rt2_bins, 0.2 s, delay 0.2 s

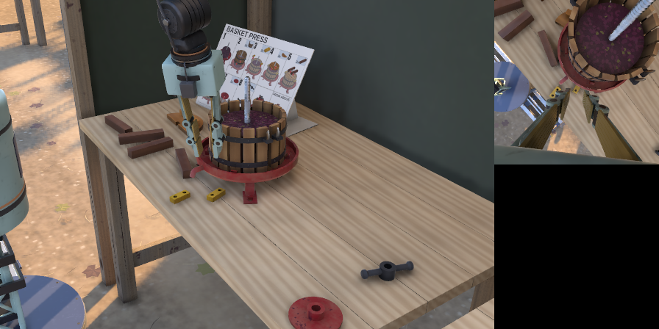R 518 -408 916, 16 6 -99, 69 -73 6, 35. Camera -70 -1513 1531, 47 74 -47, 84 -54 0

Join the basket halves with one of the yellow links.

0 128 127 108 135 125 102 204
